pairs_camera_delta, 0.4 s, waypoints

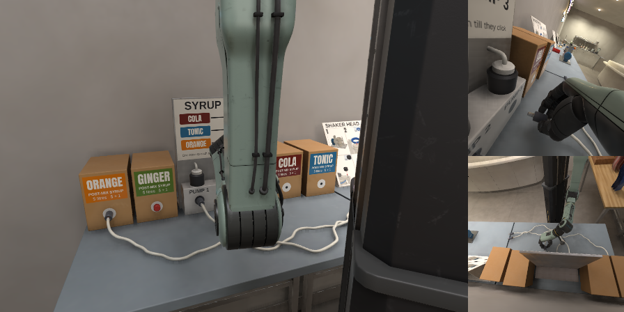R 94 146 909, 3 85 53, 96 -17 22, 13, tips 18 40 148, 32 73 150, 8 72 149, -13 52 67. Base. Camera 438, -1 -97 -26

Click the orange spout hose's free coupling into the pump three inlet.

position x=-1 y=-1 z=+3 rotation rx=+0.1 ry=+0.5 rz=+0.2 grip=-13 thumb thumb_x=+3 thumb_y=+22 thumb_z=-7 index index_x=-3 index_y=-13 index_z=-4 middle middle_x=-1 middle_y=-10 middle_z=-4 ring ring_x=+0 ring_y=+0 ring_z=+0 | base forward=+0 left=+0 turn_left=+0.0
